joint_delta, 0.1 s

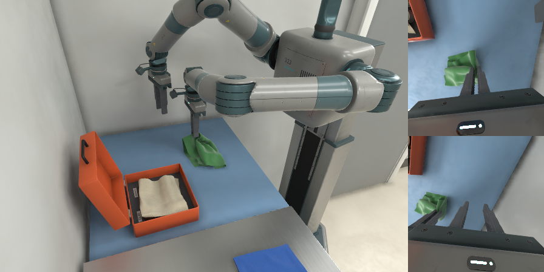R joints 126 -18 135 118 68 49 100, 513 -379 168, 0 0 -100, 5 -100 0, 44. L joints 93 -16 -102 90 -87 77 -83, 425 -233 94, 0 1 -100, -14 -99 0, 9. Torso joints 749. Base. Camera 883 617 749, -42 -71 -57, -87 50 2

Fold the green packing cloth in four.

L476473482465483487496497 B500500500
